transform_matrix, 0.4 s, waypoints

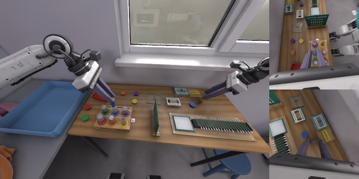R 545 -422 82, 23 35 -91, 83 -55 0, 42. L 424 127 163, 2 -42 -91, -100 -4 0, 21. Base. Camera 152 4 490, 72 3 -70, 5 -100 0
right matrix: 0.501 0.833 0.235 0.545 0.756 -0.553 0.350 -0.422 0.422 0.002 -0.907 0.082; gripper: 0.042
left matrix: 0.039 -0.999 0.015 0.424 -0.906 -0.042 -0.422 0.127 0.422 0.003 -0.907 0.163; gripper: 0.021
base: 0.000 0.000 0.000

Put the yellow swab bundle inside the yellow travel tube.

right matrix: 0.501 0.833 0.236 0.546 0.756 -0.553 0.350 -0.422 0.422 0.003 -0.907 0.078; gripper: 0.018
left matrix: 0.040 -0.999 0.016 0.424 -0.906 -0.043 -0.422 0.128 0.422 0.002 -0.907 0.116; gripper: 0.018
